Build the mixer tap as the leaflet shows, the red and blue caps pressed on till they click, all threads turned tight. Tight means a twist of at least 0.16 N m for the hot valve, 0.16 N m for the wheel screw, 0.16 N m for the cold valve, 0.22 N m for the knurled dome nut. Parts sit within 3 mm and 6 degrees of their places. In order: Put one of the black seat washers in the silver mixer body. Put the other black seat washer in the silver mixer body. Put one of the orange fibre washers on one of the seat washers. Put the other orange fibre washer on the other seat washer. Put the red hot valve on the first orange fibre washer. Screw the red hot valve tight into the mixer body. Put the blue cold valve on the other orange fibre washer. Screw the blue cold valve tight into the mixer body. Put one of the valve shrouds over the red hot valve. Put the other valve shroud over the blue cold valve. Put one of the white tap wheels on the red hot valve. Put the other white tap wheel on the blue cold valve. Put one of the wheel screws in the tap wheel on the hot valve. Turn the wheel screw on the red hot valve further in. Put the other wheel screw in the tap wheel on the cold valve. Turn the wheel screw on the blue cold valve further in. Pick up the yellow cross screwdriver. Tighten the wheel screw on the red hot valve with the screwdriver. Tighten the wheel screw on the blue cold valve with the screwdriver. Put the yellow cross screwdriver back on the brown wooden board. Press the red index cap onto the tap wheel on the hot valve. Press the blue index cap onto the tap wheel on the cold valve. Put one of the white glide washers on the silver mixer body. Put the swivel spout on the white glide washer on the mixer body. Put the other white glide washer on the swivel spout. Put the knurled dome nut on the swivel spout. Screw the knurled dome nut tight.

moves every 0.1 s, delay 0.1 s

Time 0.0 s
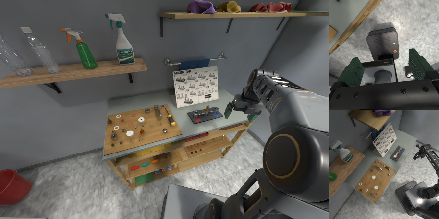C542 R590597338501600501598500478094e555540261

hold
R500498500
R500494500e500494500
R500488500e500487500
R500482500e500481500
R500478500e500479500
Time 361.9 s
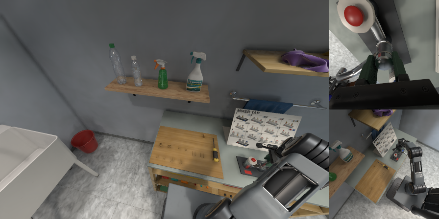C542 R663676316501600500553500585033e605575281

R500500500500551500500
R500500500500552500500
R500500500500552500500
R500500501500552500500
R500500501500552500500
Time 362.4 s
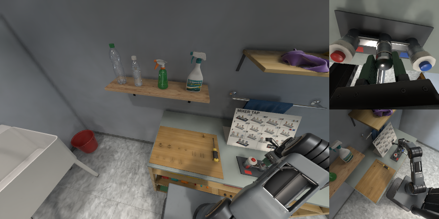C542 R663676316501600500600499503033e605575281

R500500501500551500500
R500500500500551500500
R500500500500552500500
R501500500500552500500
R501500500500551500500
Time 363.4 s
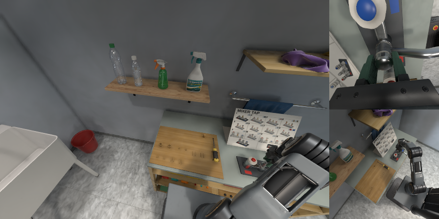C542 R663676316501600500465501406033e605575281

R500500500500552501500
R500500500500552500500
R500500500499552500500
R500500500499552500500
R500500499500551500500
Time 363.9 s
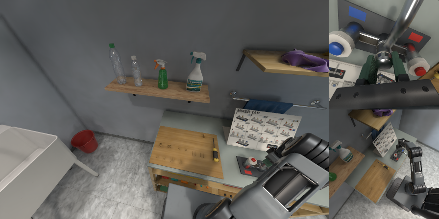C542 R663676317501600501403501477033e605575281

R500500499500551500500
R500500499500552500500
R500500499500548501510
R500500500500530501508
R500500500500511500500
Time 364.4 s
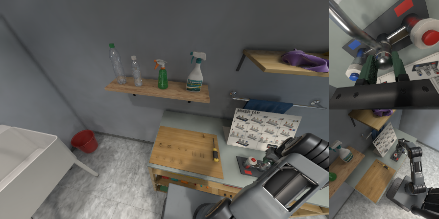C542 R663676316500600501425500566033e605575281

hold
hold
hold
R500500500500496500500
R500500500500478500500
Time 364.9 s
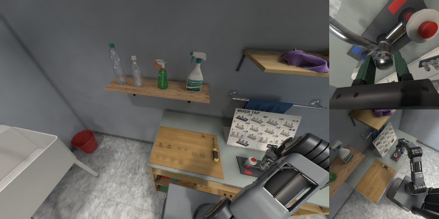C542 R663676316500600501431500573041e605575281

R500500500500458500500
R500500500500449500500
R500500500500447500500
R500500500500447500500
R500500500500448500500
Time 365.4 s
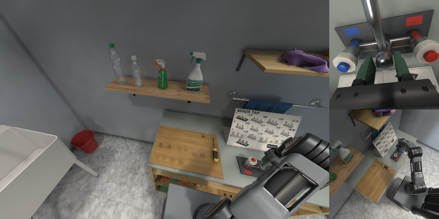C542 R663676316500600500400500508041e605575281

R500500500500448500500
R500500500500447500500
R500500500500447500500
R500500500500448500500
R500500500500448500500
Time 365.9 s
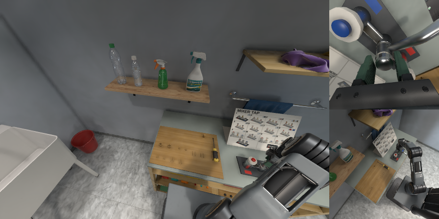C542 R663676316501600500439500421041e605575281

R500500500500447500500
R500500500500447501500
R500500500500448501500
R500500500501448500500
R500500500501450500482
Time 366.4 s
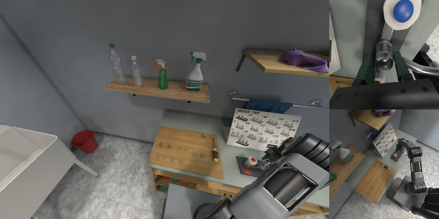C542 R663676316500600500533500405041e606575281

R500499500500467500500
R500500500500485500500
R500500500500495500500
hold
hold
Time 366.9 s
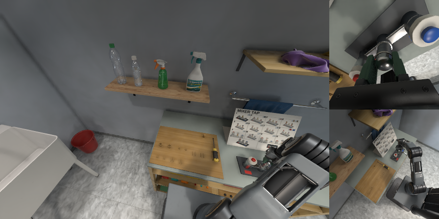C542 R663676316500600501575500434033e606575281

hold
hold
R500500500500520500500
R500500500500540500500
R500500500499548500500
R500500500499548500500
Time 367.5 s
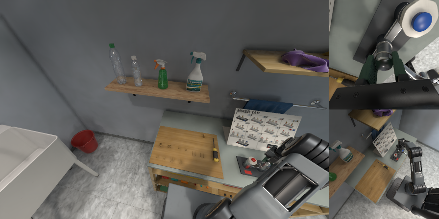C542 R663676317500600501545501411033e605575281

R500500500499548500500
R500500500499548500500
R500500500499549500500
R500500500499548500500
R500500500499548500500
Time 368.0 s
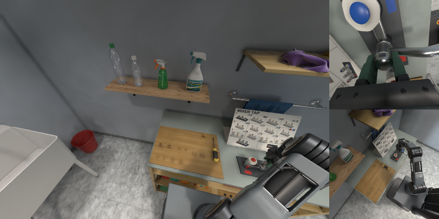C542 R663676316500600501457501410033e606575281

R500500500499546500500
R500500500499533500500
R500500500499519501500
R500500500500513501500
R500500500500512500500
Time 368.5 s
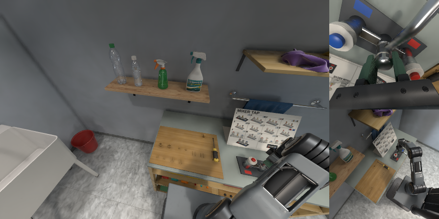C542 R663676316500600500413501451033e605575281

R500500500500498500500
hold
hold
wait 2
R500500500500502500500
R500500500500505500500
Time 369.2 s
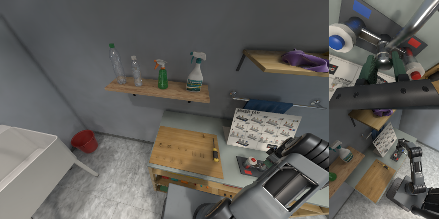C542 R663676316500600500413501452033e605575281

R500500500500505500500
hold
hold
R500500500500502500510
R500500500500501500508
R500500500500501500500
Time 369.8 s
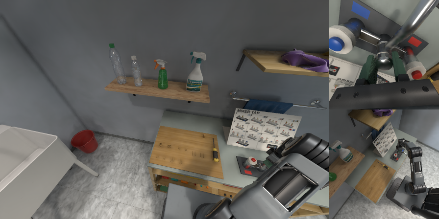C542 R663676316500600500410501455033e605575281

hold
hold
hold
R500494500500499500500
R500484500500497500500
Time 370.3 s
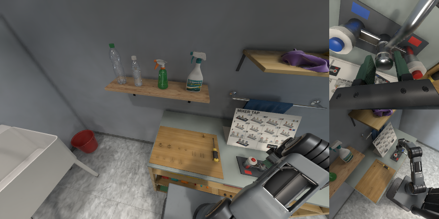C542 R663676316500600500410501456041e605575281

R499477498500487500540
R496475495500471500540
R494475490500460500540
R492476487500457500540
R491477485500456500540
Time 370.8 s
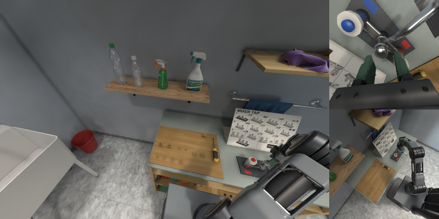C542 R662665314501600500433501425041e601568278

R490478484500455501540
R489480482500456501535
R488481481500456500500
R488481481500456500500
R488482481499455500500
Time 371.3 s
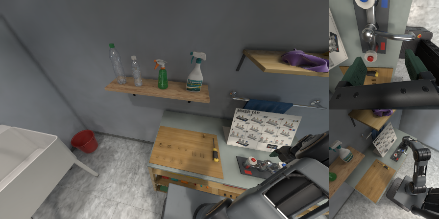C542 R656653305500600501511501401086e593557271

R489484481499457500500
R488486481500459500500
R490492484500466500500
R493499489500475500500
R497503494500485501500
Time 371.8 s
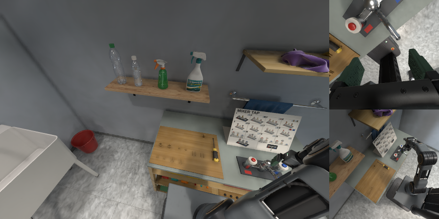C542 R650645295501600500577500436094e585550264

R499502498500494501500
hold
hold
hold
hold
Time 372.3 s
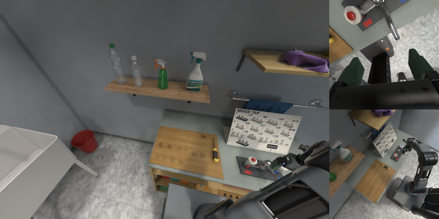C542 R649646293500600501585500447094e585549263

hold
hold
hold
hold
hold
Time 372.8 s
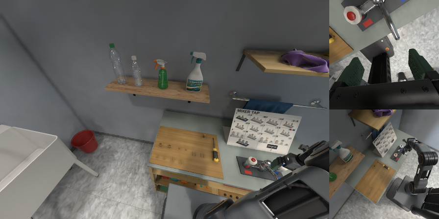C542 R649646293500600500585500447094e585549263

done
